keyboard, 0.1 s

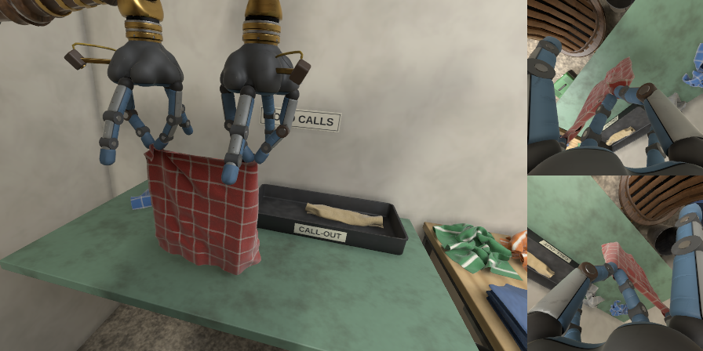R -7 138 462, 0 100 1, -97 -1 25, 0, tips 0 -8 179, 128 0 172, -1 11 181, -116 0 177. L -212 140 517, 0 100 0, -96 0 29, 1, tips 0 11 178, 116 0 177, 0 -9 178, -124 0 174. Base. Camera 485, 2 36 93, 100 -6 0

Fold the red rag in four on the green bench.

L> x1
